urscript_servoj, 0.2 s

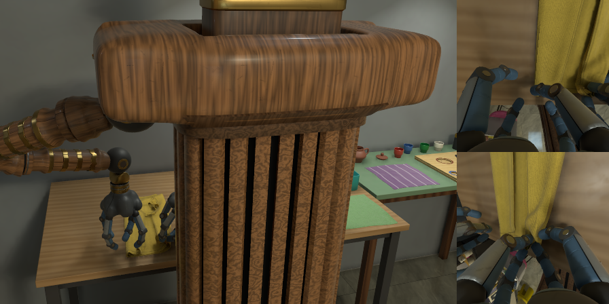R joints 30 67 -122 119 -133 46 58, 415 120 44, 0 50 -87, -71 -61 -35, 1, tips 0 -12 180, 30 0 179, 0 8 177, -30 0 179. L joints 71 73 -125 131 -126 77 25, 419 268 55, 0 0 -100, 70 -71 0, 28, tips 0 5 176, 55 0 179, 0 -42 179, -55 0 179. Torso joints 409. Base. Camera -889 321 872, 89 -28 -37, -29 -96 3
servoj([0.5308, 1.1778, -2.1341, 2.0786, -2.3287, 0.8106, 1.0206]) # right
rq_move(253) # right
set_thumb([0.000, -0.012, 0.180]) # right
set_index([0.030, 0.000, 0.179]) # right
set_middle([0.000, 0.008, 0.177]) # right
set_ring([-0.030, 0.000, 0.179]) # right
servoj([1.2419, 1.2792, -2.1839, 2.2943, -2.2063, 1.3442, 0.4294]) # left
rq_move(218) # left
set_thumb([0.000, 0.005, 0.176]) # left
set_index([0.055, 0.000, 0.179]) # left
set_middle([0.000, -0.042, 0.179]) # left
set_ring([-0.055, 0.000, 0.179]) # left
set_torso([0.409])
set_base([0.000, 0.000, 0.0000])

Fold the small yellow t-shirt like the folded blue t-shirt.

servoj([0.5303, 1.1780, -2.1339, 2.0789, -2.3291, 0.8121, 1.0216]) # right
rq_move(255) # right
set_thumb([0.000, -0.010, 0.179]) # right
set_index([0.029, 0.000, 0.179]) # right
set_middle([0.000, 0.003, 0.174]) # right
servoj([1.2171, 1.2603, -2.1858, 2.2913, -2.2202, 1.3556, 0.4555]) # left
set_thumb([0.000, 0.006, 0.176]) # left
set_middle([0.000, -0.043, 0.179]) # left
set_ring([-0.055, 0.000, 0.180]) # left
